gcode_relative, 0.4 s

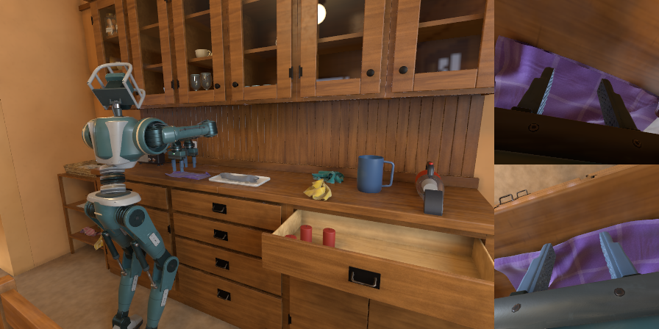R 375 -38 241, 0 0 -100, 4 100 0, 56. L 520 -11 238, 0 0 -100, 14 -99 0, 56. Base. Camera -851 -1266 599, 85 50 -20, 50 -87 -3

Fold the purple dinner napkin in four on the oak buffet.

T1 G91 G1 X-1.9 Y19.2 Z-12.0 A-0.2 B0.1 C-1.1 S56.3
T2 G91 G1 X-0.8 Y-11.5 Z-9.2 A0.1 B0.1 C-10.6 S55.6
